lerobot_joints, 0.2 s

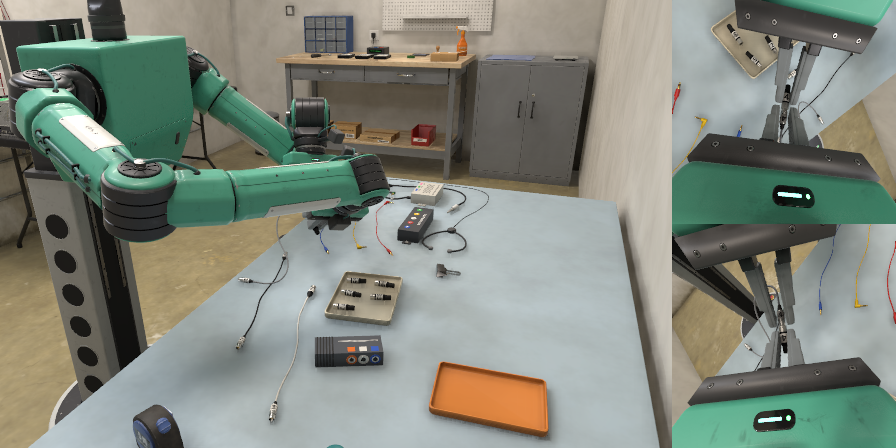R joints 76 34 -85 80 -51 91 -80, 552 -104 923, -60 48 -64, 74 63 -22, 10. L joints 50 10 -51 106 -125 97 24, 534 -77 936, 13 -44 -89, -74 -64 21, 14. Torso joints 611. Camera 870 -1070 1349, -25 89 -39, 96 27 -2
{"right_j1.pos": 76.4, "right_j2.pos": 33.9, "right_j3.pos": -85.0, "right_j4.pos": 80.4, "right_j5.pos": -50.9, "right_j6.pos": 90.8, "right_j7.pos": -80.0, "right_grip.pos": 9, "left_j1.pos": 50.1, "left_j2.pos": 10.0, "left_j3.pos": -50.7, "left_j4.pos": 106.3, "left_j5.pos": -125.4, "left_j6.pos": 96.8, "left_j7.pos": 24.2, "left_grip.pos": 13, "t1.pos": 610.5}

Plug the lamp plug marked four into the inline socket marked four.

{"right_j1.pos": 76.4, "right_j2.pos": 33.9, "right_j3.pos": -85.0, "right_j4.pos": 80.4, "right_j5.pos": -50.9, "right_j6.pos": 90.8, "right_j7.pos": -80.0, "right_grip.pos": 0, "left_j1.pos": 50.0, "left_j2.pos": 10.2, "left_j3.pos": -50.7, "left_j4.pos": 106.6, "left_j5.pos": -125.4, "left_j6.pos": 96.9, "left_j7.pos": 24.3, "left_grip.pos": 22, "t1.pos": 610.5}
